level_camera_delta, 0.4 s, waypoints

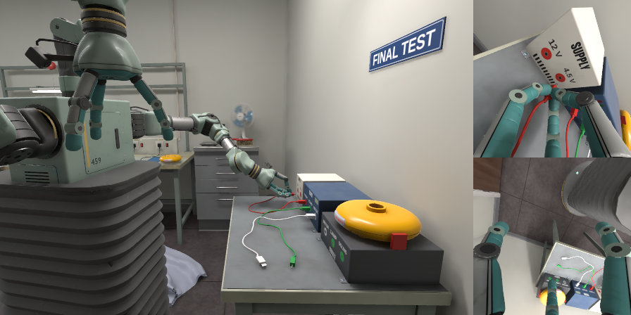R -197 35 402, 0 100 0, 19 0 98, 142, tips 0 -82 147, 71 41 147, -71 41 147. L 210 334 988, 84 54 -3, 54 -84 -2, 3, tips 0 5 144, 11 -3 146, -11 -3 146. Base. Camera 386, 0 18 98, 100 1 0

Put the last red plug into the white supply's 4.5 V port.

R500500500500500500500 L514501499502497501511t500488492i471509480m529509479 B500500500
